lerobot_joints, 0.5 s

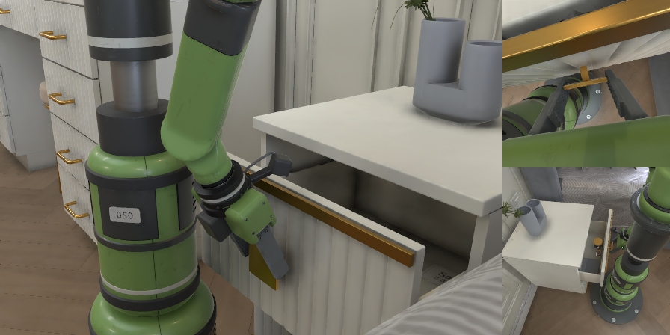R joints 5 115 94 -38 -43 -42, 177 93 109, -1 46 -89, 100 1 0, 63. Camera 670 -299 496, -74 56 -37, 60 80 0
{"j1.pos": 4.8, "j2.pos": 115.1, "j3.pos": 94.0, "j4.pos": -37.9, "j5.pos": -43.1, "j6.pos": -42.3, "grip.pos": 60}

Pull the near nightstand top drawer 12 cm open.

{"j1.pos": 6.0, "j2.pos": 114.6, "j3.pos": 95.2, "j4.pos": -37.6, "j5.pos": -43.3, "j6.pos": -43.4, "grip.pos": 80}
